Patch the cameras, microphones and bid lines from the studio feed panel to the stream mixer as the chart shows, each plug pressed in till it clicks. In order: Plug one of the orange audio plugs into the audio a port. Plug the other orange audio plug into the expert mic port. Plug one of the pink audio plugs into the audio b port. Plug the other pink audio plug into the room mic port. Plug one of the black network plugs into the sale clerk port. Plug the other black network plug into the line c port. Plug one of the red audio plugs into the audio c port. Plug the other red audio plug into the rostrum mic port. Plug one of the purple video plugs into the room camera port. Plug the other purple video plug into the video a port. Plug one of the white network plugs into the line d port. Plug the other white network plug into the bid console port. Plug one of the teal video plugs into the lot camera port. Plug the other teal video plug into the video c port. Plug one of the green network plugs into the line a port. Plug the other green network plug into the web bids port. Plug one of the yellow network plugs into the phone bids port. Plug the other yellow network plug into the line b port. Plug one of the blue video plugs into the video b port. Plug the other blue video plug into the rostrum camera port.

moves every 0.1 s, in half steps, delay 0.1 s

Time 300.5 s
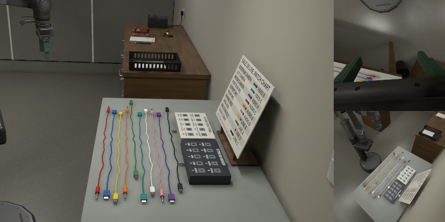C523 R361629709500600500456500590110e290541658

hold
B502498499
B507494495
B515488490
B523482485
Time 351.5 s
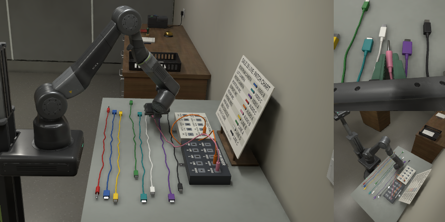C523 R490691695479562575596501526012e461571643

R536424451465504491500
R552424430451506488500
R559422419443508485500
R563424415439508485500
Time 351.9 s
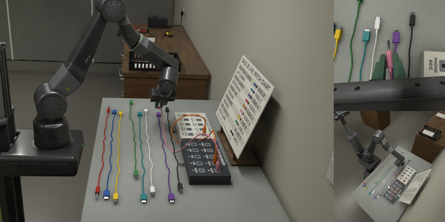C523 R499675683486582556597501523012e447558638

R566430413437508487500
R566440411435508488500
R568450407433508488500
R570460404431508488500
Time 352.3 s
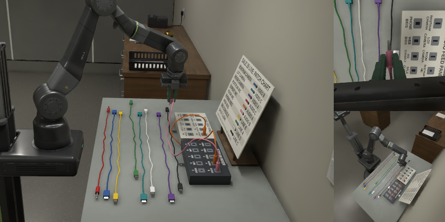C523 R513661664497599513599501517012e438553638

R572472404429508488500
R570482410429508490500
R559498423436506493500
R545516440448504494500
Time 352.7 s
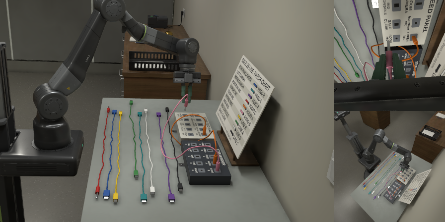C523 R528655645503593464600501510012e445559643

R525542462462502497500
R512560481474500498500
R503568492482500498500
R498564498490500499500
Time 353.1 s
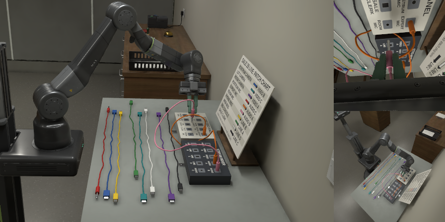C523 R533665638504581441600501508012e455568649

R496550500496500500500
R496530500
R498514500
hold
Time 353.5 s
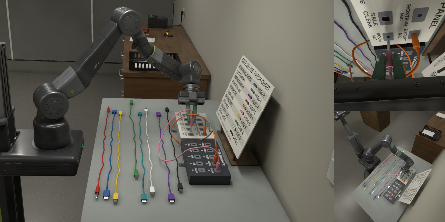C523 R533674638504579439600501508012e460573652

hold
hold
hold
hold
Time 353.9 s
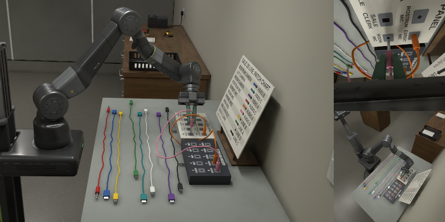C523 R533675638504579439600501508012e460574652

hold
R498502498
R498506498498500498500
R498512498
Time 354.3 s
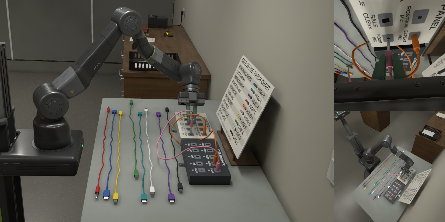C523 R533675638504579439600501508012e460574652

R498512498
R498510498
R498506498
hold
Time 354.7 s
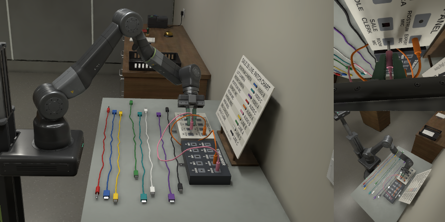C523 R533678638505578438600500508012e461575653

hold
hold
R498502498
R498506498
R498514498
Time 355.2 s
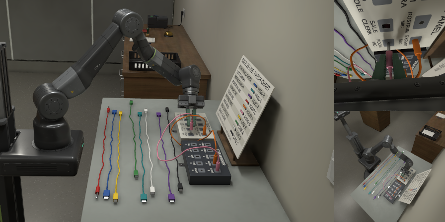C523 R533679638505578438600500508012e462575653

R498520498
R498526498
R498526496
R498528496
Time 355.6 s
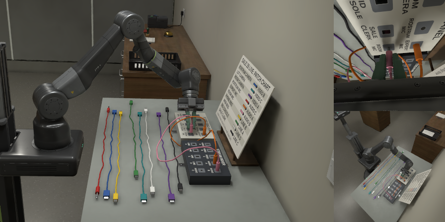C523 R533681638505578438600500508012e463577654

R499528494
R499520494
R499518494
hold
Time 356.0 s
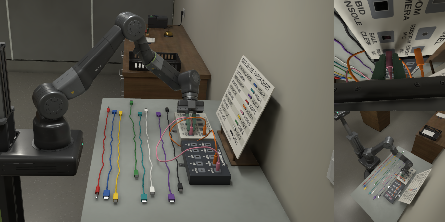C523 R533684638505578437600500508012e464579654

hold
R498512496
R498506496502500500513
R498504496
hold
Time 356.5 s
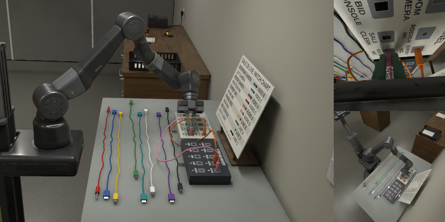C523 R533684638505578437600500508012e464579654

hold
hold
hold
hold
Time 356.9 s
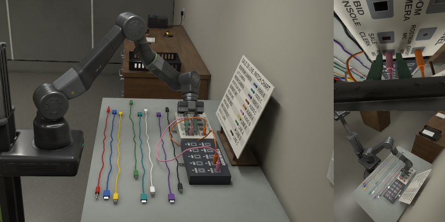C523 R533685638505578438600500508025e464579654

hold
R497486510
R496468520504500500500
R495442530514500501500
R495418536528500502500
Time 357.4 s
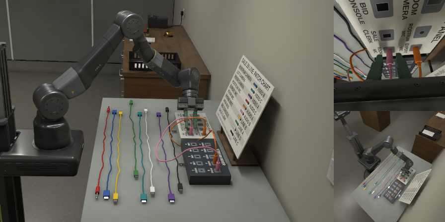C523 R533680641505580440600500508025e463577654

R493402540542500504500
R492398545554500505500
R483414559560500505500
R473436576564500507500
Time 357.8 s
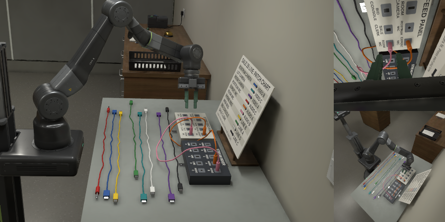C523 R532660651503595469600499508025e452565647

R462468597568500508500
R454490615572500506500
R447504624574500506500
R445508626574500508500
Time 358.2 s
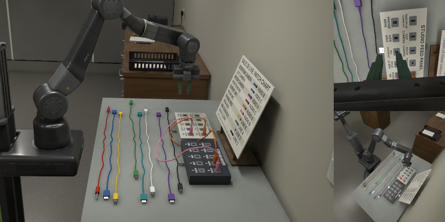C523 R523654673499598519600499509025e443557641

R448516616568500508500
R453524602560500505500
R463536583550500504500
R473550562538500503500
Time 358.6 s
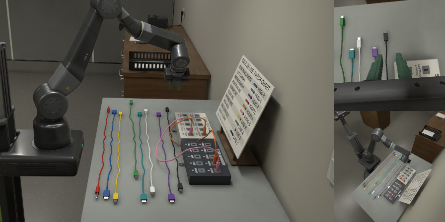C523 R513658697495579561600499509025e442556640

R480566540524500504500
R488578523514502503500
R493584513
R496580506
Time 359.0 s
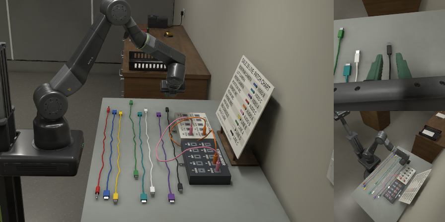C523 R510673706494569572600500508025e450562643

R496560502
R498536500
R498516500
hold
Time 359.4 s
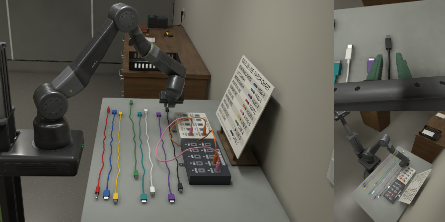C523 R510684706494568573600500508025e458569647

hold
hold
R497500506
R495502514
R494506528
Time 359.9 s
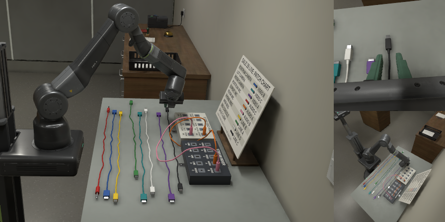C523 R510685708494569573600500508025e458569647

R493506536
R493506530
R496502518
R497500510
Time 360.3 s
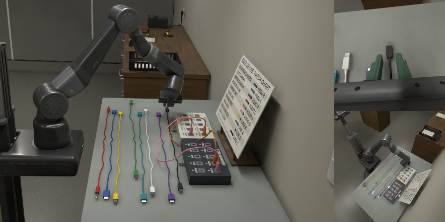C523 R509686714494569572600500508025e458571651

hold
R498498498
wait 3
R498500500
R498502502
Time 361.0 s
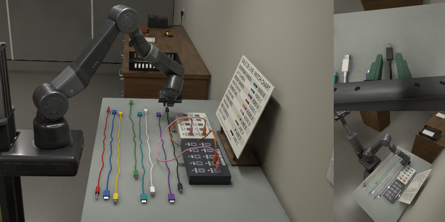C523 R509686715494569573600500508025e458571652

R498506504
R498508504
R498508504
R498506504
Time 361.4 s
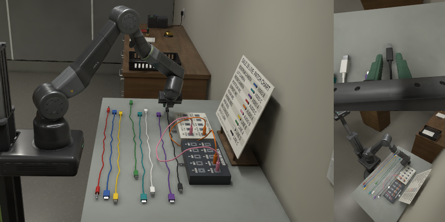C523 R509688716494569573600500508025e459572653

R498506504
R498508504
R497508506
R497508506
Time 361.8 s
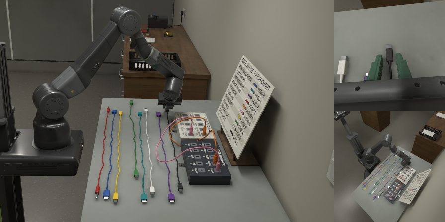C523 R508690717494569573600500508025e459574654

R498508504
R498508504
R498508504
R498508504
